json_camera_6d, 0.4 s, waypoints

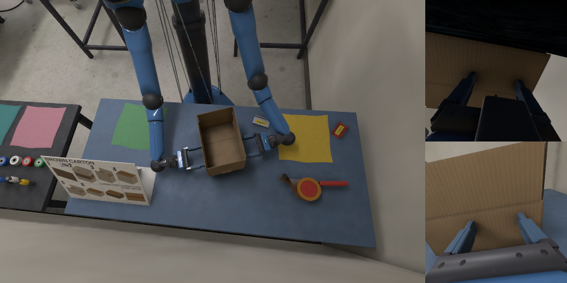R -52 72 1028, 98 -20 0, 19 92 -35, 86. L 154 29 1029, -98 20 0, 19 92 -35, 84. Base. Camera 1067, -6 -34 -94
{"right": {"position": [-0.052, 0.072, 1.028], "rotation": [-0.068, -0.348, -0.935, 0.187, 0.916, -0.354], "gripper": 0.086}, "left": {"position": [0.154, 0.029, 1.029], "rotation": [0.070, 0.346, 0.936, 0.187, 0.917, -0.353], "gripper": 0.084}, "base": [0.000, 0.000, 0.000]}

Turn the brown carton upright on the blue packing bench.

{"right": {"position": [-0.049, 0.071, 1.030], "rotation": [-0.068, -0.348, -0.935, 0.194, 0.915, -0.355], "gripper": 0.086}, "left": {"position": [0.151, 0.030, 1.031], "rotation": [0.069, 0.343, 0.937, 0.190, 0.917, -0.350], "gripper": 0.084}, "base": [0.000, 0.000, 0.000]}
